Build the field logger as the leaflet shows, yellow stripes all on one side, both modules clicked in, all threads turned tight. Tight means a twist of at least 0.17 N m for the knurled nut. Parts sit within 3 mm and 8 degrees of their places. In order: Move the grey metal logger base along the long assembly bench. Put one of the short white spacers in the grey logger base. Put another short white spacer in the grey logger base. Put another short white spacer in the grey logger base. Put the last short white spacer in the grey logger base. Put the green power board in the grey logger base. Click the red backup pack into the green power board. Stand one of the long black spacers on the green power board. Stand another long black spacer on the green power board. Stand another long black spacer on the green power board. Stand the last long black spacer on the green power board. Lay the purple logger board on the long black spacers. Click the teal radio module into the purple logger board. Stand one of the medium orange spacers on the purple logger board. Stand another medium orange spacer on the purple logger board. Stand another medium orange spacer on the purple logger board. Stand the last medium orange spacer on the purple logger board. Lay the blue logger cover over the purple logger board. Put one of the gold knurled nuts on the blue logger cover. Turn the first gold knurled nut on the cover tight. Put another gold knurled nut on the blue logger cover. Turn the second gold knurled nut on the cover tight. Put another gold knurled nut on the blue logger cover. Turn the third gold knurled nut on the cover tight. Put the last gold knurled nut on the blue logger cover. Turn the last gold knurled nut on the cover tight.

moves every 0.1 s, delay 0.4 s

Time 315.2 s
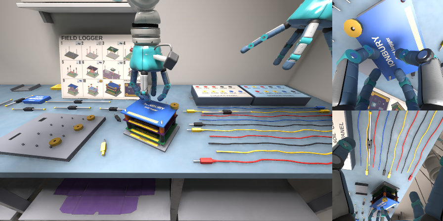C534 R575514328484599497443489418116t500435623i596500609m500565623r404500609e628461271 L488533321500600500494500400035t500524623i524500623m500476623r476500623e421464298 E500534

L465498504501452500500
L465499504500451500500
L464499504500451500500e477493489
L464498504500451500500e479493489
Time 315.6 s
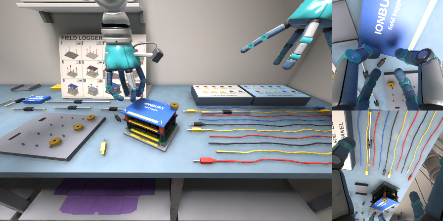C534 R575514328484599497443489418116t500435623i596500609m500565623r404500609e628461271 L472533324500600500564500423035t500524623i524500623m500476623r476500623e408461295 E500534

L466498504500452500500
L466500504500451501500
L467503504500453501500
L471510503500459500500
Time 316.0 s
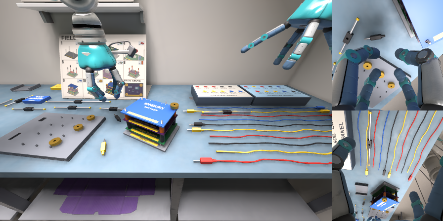C534 R575514328484599497443489418116t500435623i596500609m500565623r404500609e628461271 L456534326500600500599500487035t500524623i524500623m500476623r476500623e396459291 E500534

L477517502501467500500
L486522501501482500500
L494521500
L499512499
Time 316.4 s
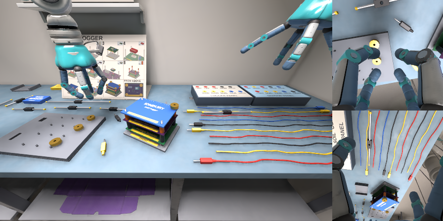C534 R575515328484599497443489418116t500435623i596500609m500565623r404500609e628461271 L441534328500600500583500556035t500524623i524500623m500476623r476500623e387459285 E500534

L500503499
hold
hold
L501502499500507500500
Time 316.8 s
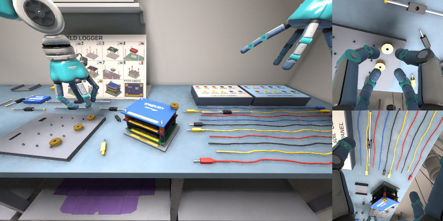C534 R575514328484599497443489418116t500435623i596500609m500565623r404500609e628461271 L434543329500600500561500579035t500524623i524500623m500476623r476500623e384463284 E500534

L501505498500514500500
L501508497500520500500
L500511497500522500500
L500516497500514500500
